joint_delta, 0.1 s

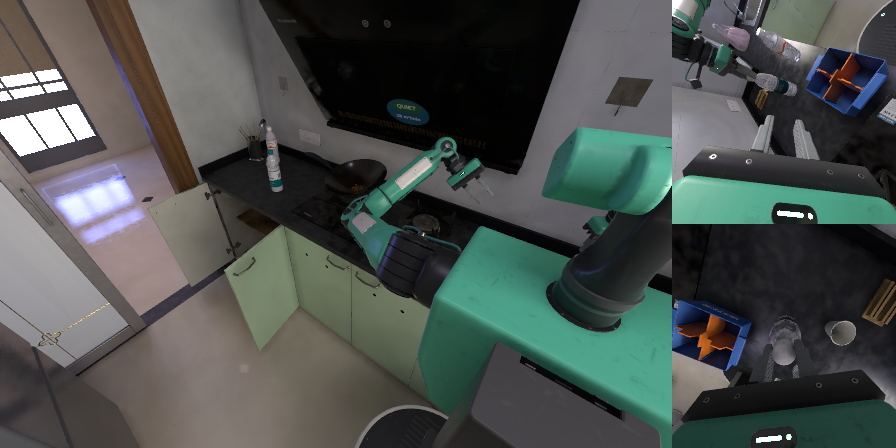R joints 90 31 -86 98 85 -88 -147, 615 -91 1081, 12 7 -99, 57 -82 1, 30. L joints 51 47 -28 97 -70 89 -123, 595 230 1156, -1 -81 -59, -28 57 -78, 30. Torso joints 700. Base. Camera -317 104 1687, 59 51 -63, 63 -77 -3

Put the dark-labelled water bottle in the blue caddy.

R540451507492528442536470 L499500500500500500499500 T501 B500500500
